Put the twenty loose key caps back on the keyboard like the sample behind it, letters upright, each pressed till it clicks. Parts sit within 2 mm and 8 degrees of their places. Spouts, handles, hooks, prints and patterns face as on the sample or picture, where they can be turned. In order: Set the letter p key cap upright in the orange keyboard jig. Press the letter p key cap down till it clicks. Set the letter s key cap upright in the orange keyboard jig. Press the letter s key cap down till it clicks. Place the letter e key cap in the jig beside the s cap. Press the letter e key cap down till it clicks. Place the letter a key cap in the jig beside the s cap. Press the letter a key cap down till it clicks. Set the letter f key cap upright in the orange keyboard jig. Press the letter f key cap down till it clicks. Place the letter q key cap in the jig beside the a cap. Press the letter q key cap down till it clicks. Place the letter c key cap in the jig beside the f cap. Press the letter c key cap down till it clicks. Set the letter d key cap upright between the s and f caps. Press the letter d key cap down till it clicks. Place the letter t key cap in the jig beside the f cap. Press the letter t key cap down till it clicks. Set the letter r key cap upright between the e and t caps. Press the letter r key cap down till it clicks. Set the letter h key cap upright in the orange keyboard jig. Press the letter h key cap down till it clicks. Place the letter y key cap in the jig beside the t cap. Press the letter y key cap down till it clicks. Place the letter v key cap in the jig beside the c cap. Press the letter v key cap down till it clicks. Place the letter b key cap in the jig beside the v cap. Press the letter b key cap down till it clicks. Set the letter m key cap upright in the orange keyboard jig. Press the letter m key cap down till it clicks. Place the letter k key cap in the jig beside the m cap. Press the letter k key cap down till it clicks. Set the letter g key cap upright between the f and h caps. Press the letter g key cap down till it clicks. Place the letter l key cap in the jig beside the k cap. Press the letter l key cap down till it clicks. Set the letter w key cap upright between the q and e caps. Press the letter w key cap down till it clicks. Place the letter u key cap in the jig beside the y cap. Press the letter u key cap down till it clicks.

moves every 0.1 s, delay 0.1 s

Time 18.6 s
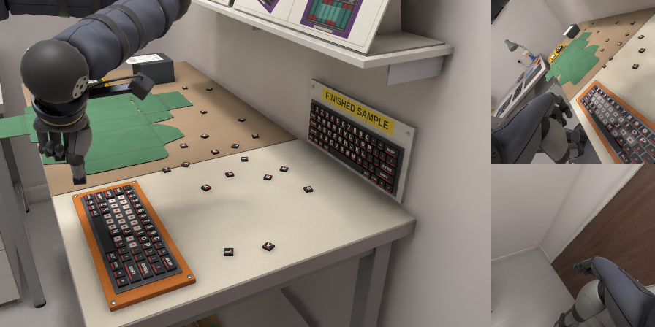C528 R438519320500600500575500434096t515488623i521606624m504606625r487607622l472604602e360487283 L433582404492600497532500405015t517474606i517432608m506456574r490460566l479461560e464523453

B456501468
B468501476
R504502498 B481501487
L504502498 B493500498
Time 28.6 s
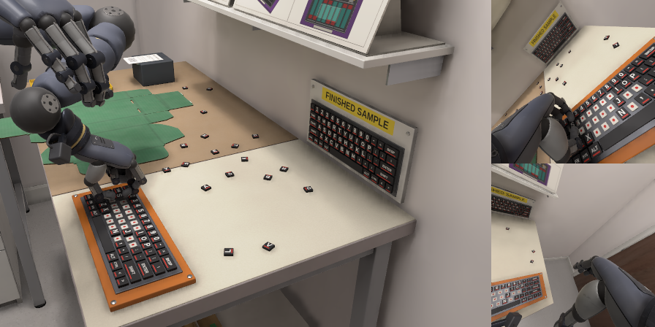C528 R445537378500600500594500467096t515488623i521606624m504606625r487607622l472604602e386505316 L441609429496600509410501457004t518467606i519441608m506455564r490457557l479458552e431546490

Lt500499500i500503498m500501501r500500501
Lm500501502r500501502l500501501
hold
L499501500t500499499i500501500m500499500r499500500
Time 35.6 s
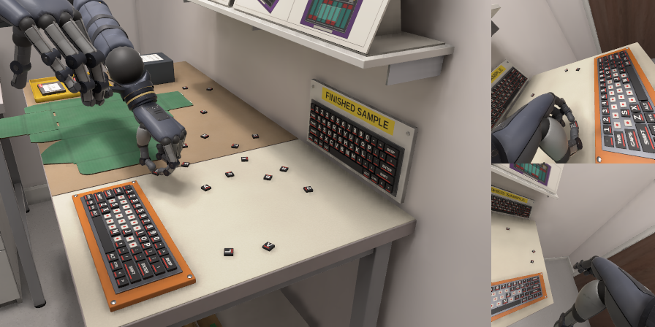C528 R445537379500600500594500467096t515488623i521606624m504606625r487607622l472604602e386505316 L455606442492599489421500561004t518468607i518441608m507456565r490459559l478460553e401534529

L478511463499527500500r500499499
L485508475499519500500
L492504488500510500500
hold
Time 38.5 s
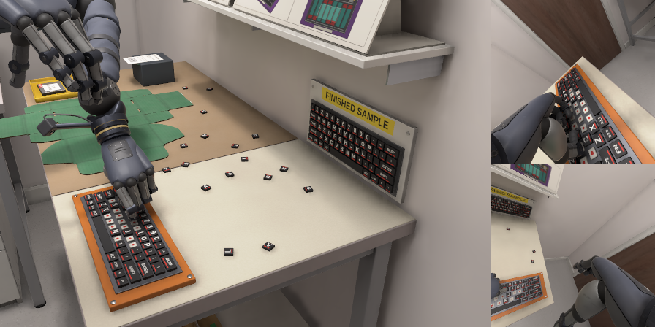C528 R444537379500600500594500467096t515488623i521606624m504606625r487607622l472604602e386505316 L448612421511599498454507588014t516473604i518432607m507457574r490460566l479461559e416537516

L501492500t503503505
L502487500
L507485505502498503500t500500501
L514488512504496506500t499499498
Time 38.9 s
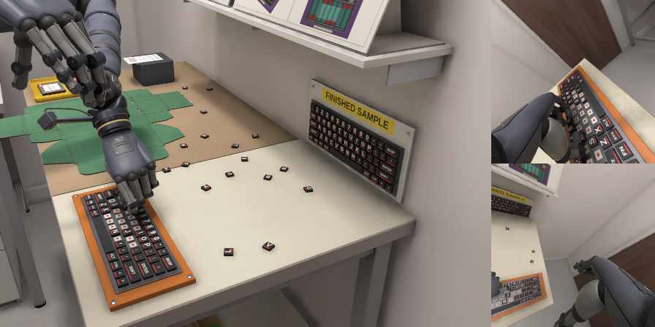C528 R445537378500600500594500467096t515488623i521606624m504606625r487607622l472604602e386505315 L448609421511599498454507589016t519476609i518432607m507457574r490460566l479461559e415536517

L526492521502493507500t498498498
L536496529498491507500
L541499534496489507500
L542503535495488507500e495499505
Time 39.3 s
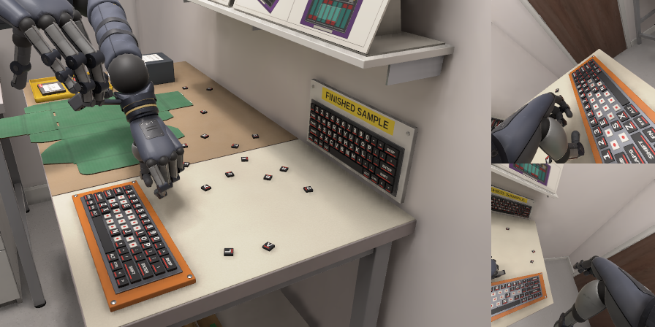C528 R445537378500600500594500467096t515488623i521606624m504606625r487607622l472604602e386505316 L460606431500600499444500583015t517474607i518432607m507457574r490460566l479461559e414532519

L541511535495489506500e499503502
L538518532495490505500e502507498
L529519524496492504500
L520514516498494503500
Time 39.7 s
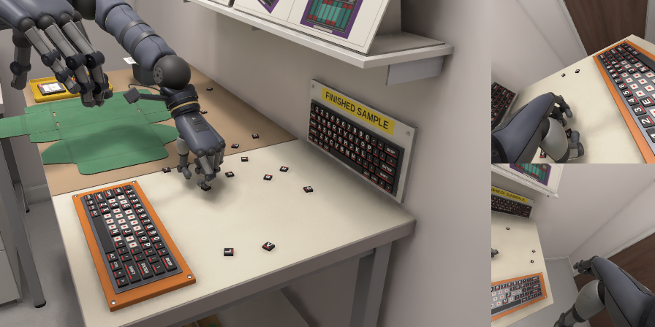C528 R445537379500600500594500467096t515488623i521606624m504606625r487607622l472604602e386505315 L475610444492599492433500574015t517474607i518432607m507457574r490460566l479461559e412534520

L510508508
L503502503500499500500
hold
hold
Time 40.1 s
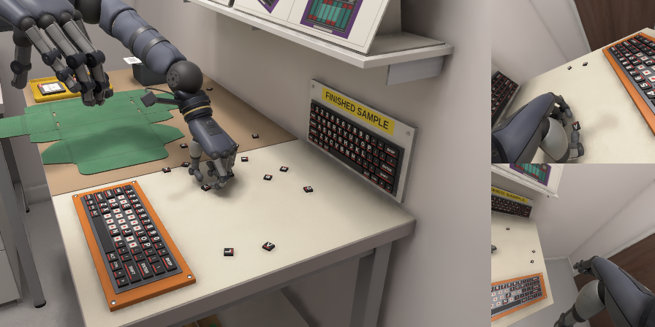C528 R445537379500600500594500467096t515488623i521606624m504606625r487607622l472604602e386505316 L480614448490599490429500570015t517474607i518432607m507457574r490460566l479461559e414536519

L500505499500502500500t501496499i500504500
L500509499500504500500
L499509499500504500500i500505501
L500505499t500498500i500505500
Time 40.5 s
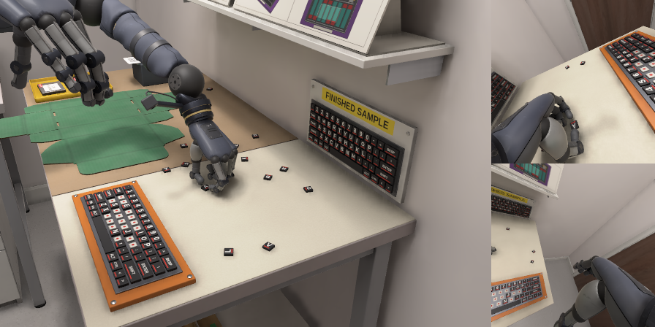C528 R445537379500600500594500467096t515488623i521606624m504606625r487607622l472604602e386505316 L480616448489599490431500573010t518471606i518435607m507457574r490460566l479461559e414537518

Lt500498500i501505500
L499501500i501505500
Lt500497500i501505500
Lt500497500i500505500
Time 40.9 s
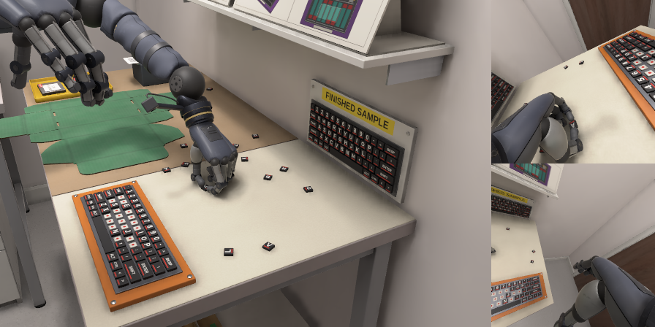C528 R445537379500600500594500467096t515488623i521606624m504606625r487607622l472604602e386505316 L480617447490599490432500573005t518469606i519441608m507457574r490460566l479461559e414538518

L500496500t500500499i500501500
L499491500500501500500t500498498i500503498m500500498r500499498l500500498
L494481498500507499500m500500497r500500497
L488475495500515500500t501496499i501504498m500500497l500500497
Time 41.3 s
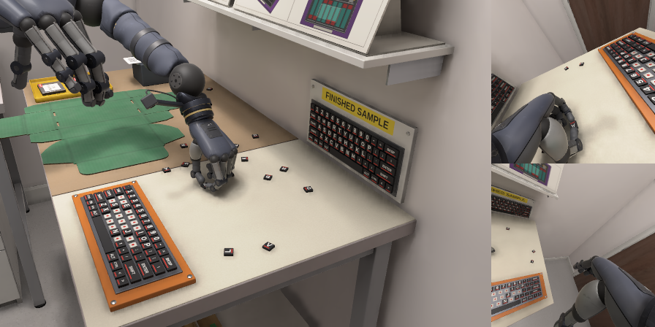C528 R445537379500600500594500467096t515488623i521606624m504606625r487607622l472604602e386505316 L480615447489599490432500574004t517469606i518442608m507457574r490460566l479461559e414537518

L479476490500526500500t500496499m500500497r500500497
L471483486500536500500m500500497r500500497l501500498e503499497
L466491485500542500500m500500497l501499498e510500490
L464497484500544501500m500500497r500500497l500499498
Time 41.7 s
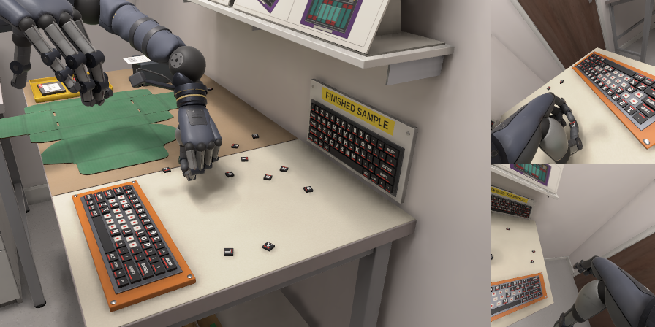C528 R445537379500600500594500467096t515488623i521606624m504606625r487607622l472604602e386505316 L470606443487599496470500595003t518468607i519441608m507457569r491460561l479461556e413536519

L463500484500545501500
L463501484500545501500m500500497r499499498l500499498
L463501484500545500500e518502477
L463503484500545500500e519501474
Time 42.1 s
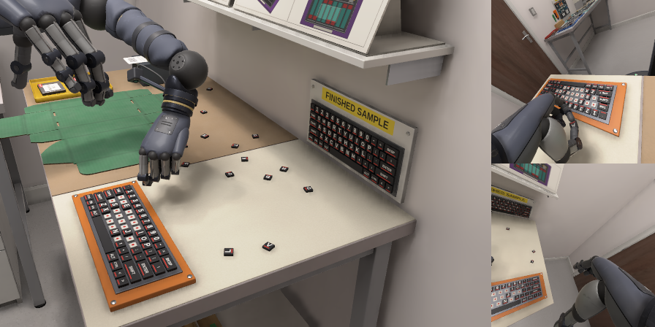C528 R445537379500600500594500467096t515488623i521606624m504606625r487607622l472604602e386505316 L454605437487599505534500594003t518467607i519441608m507457566r490459559l479459553e419538513

L464506485500543501500m500499499r500499499e518503473
L466510486500540501500e517505472
L474510490500531500500
L482508493500521500500
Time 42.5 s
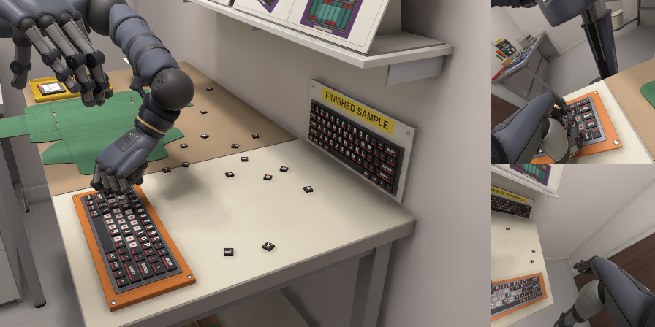C528 R445537379500600500594500467096t515488623i521606624m504606625r487607622l472604602e386505316 L441608432491599510578500562004t518467607i519441608m507456564r490459558l479459553e426539502

L491505497500511500500
hold
hold
hold
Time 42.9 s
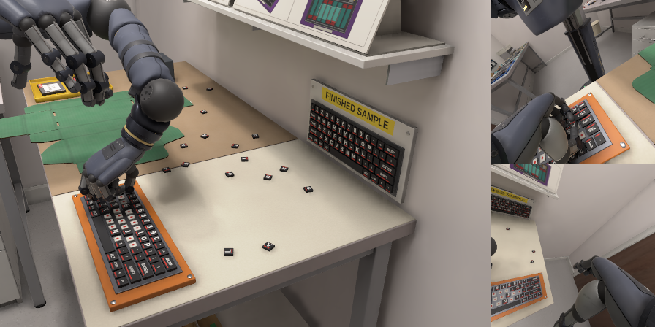C528 R445537379500600500594500467096t515488623i521606624m504606625r487607622l472604602e386505316 L437610430494599512589500545004t518467607i519441608m507456564r490459558l479459553e428540498

L500502501501499501500t500498499i500503499
L499504502501498501500t500499500i500501500
L499505502t500502500i500498500
L500504501t500503500i500497500
Lt500505500i500495500
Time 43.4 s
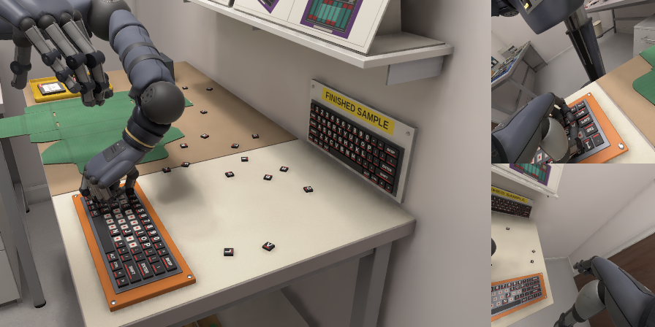C528 R445537379500600500594500467096t515488623i521606624m504606625r487607622l472604602e386505316 L436611430493599512588500547004t518468607i518441608m507456564r490459558l479459553e428541498

Lt500506500i499492500m500501504r500500502l500501502
L500497500i499491500m500500506r500502503
L499494499499500500500i498492499m500501507r500501506l500501505
L494494497491500498500t499500500i499497500m500500506
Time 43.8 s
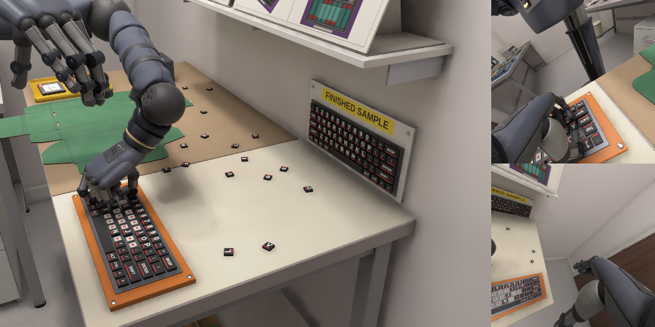C528 R445537379500600500594500467096t515488623i521606624m504606625r487607622l472604602e386505316 L437612431493599512588500547014t518474607i518433608m507457568r490459560l478460554e428541498

L488496495484500497500i500501500r500500504l500501504
L488499496484499497500l500500502
L491501497488499498500r500500502
L496505498493500499500l501500501
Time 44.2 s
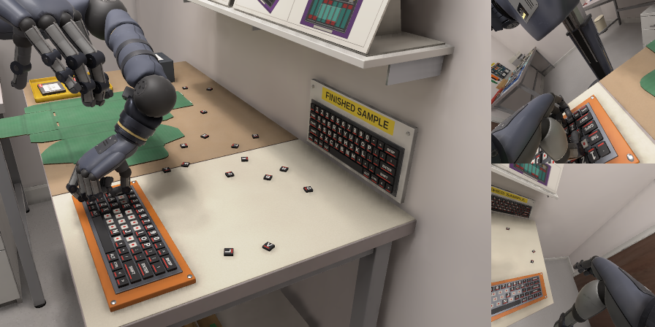C528 R445537379500600500594500467096t515488623i521606624m504606625r487607622l472604602e386505316 L433610428496600495588505547015t517474607i517431608m507457573r490460565l478461559e424542505

L499508498m500500501
L500510499
L499511500
L499510500e502501497
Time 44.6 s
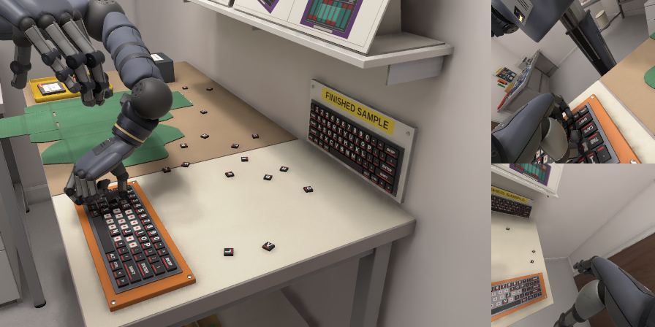C528 R445537379500600500594500467096t515488623i521606624m504606625r487607622l472604602e386505316 L432612427498599489588507547015t517474605i517432608m507457574r490460566l479461560e423543507

hold
Lt500501502
hold
Lt500501503
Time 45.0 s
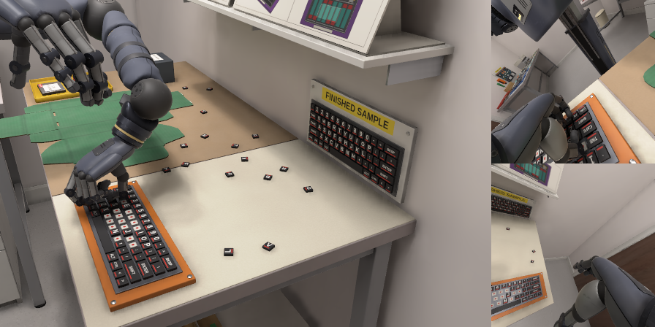C528 R445537379500600500594500467096t515488623i521606624m504606625r487607622l472604602e386505316 L432612427498599489588507547014t517474604i517432607m507457574r490460566l479461560e423543507

L499504500i499501501
L499499500
L499492500t500502504
L500486501501499500500
L505485507503496498500t501500500
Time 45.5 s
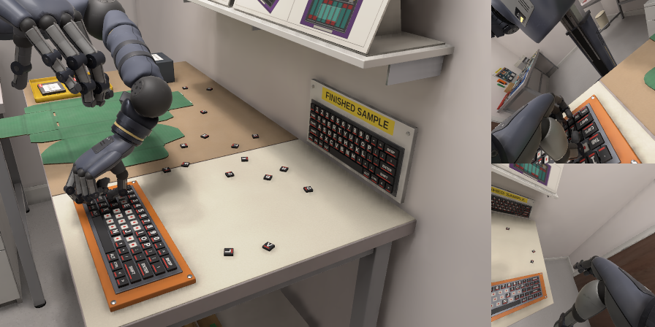C528 R445537379500600500594500467096t515488623i521606624m504606625r487607622l472604602e386505316 L432611427498599489588507546015t517475607i517432608m507457574r490460566l479461560e423542507

L511488515505491496500t500499498i500500499
L521492526506485498500
L529495536506479501500e484491521
L534498543505476504500e484493519
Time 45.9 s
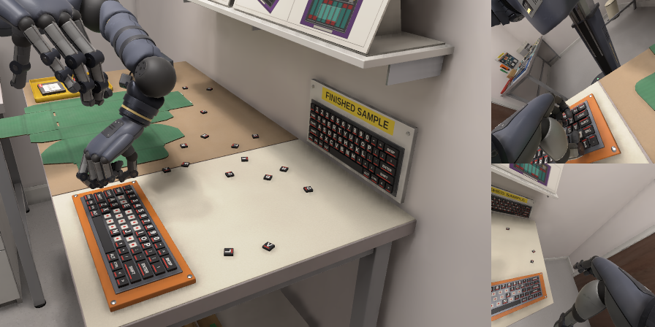C528 R445537379500600500594500467096t515488623i521606624m504606625r487607622l472604602e386505316 L437606434502600496582501558015t517474607i517432607m507457574r490460566l479461560e419539512

L535499545505475505500e485495517
L535502545505474505500
L536505545504474505500
L535511544503475505500
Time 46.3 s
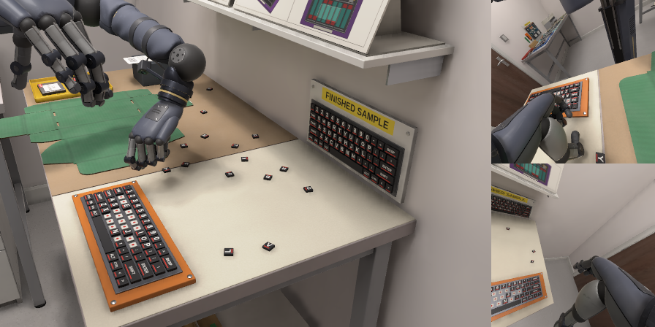C528 R445537379500600500594500467096t515488623i521606624m504606625r487607622l472604602e386505316 L453605455494600503551500586015t517474607i517432607m507457574r490460566l479461560e413537519

L532517541503477505500
L525518532502482504500
L516515521502488502500
L508509510501494501500
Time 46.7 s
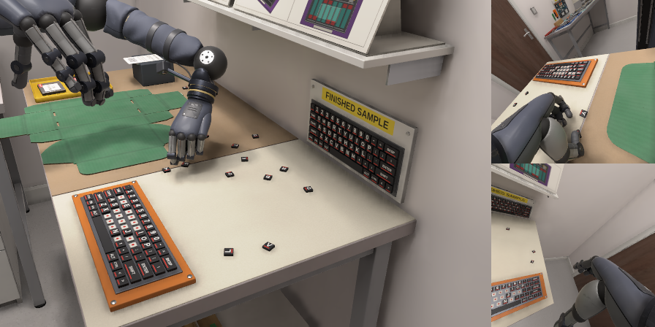C528 R445537379500600500594500467096t515488623i521606624m504606625r487607622l472604602e386505316 L464611470487599503525501597015t517474607i517432607m507457574r490460566l479461560e412540520

hold
hold
hold
L500505499500501499500t500496500i500504501
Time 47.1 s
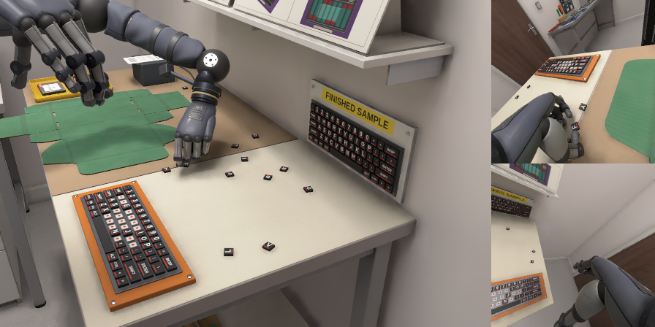C528 R445537379500600500594500467096t515488623i521606624m504606625r487607622l472604602e386505316 L466613473485599503520500598015t517474607i517432607m507457574r490460566l479461560e412541519

L501509498t500495500e502499497
L500509498500501499500i501505500
L500505499i501506500
Lt501498500
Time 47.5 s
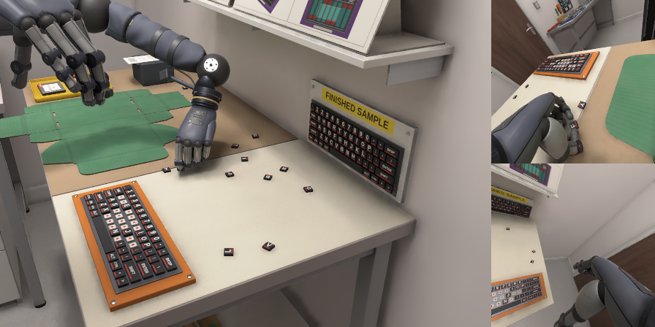C528 R445537379500600500594500467096t515488623i521606624m504606625r487607622l472604602e386505316 L467616472487599503521500598009t517470607i518436608m507457574r490460566l479461560e413541519

Li500505500
L500501500t500497500i500505500
L500500500t500501499i500501499
L500496500t500499498i501502498m500500499r500500499l500500499
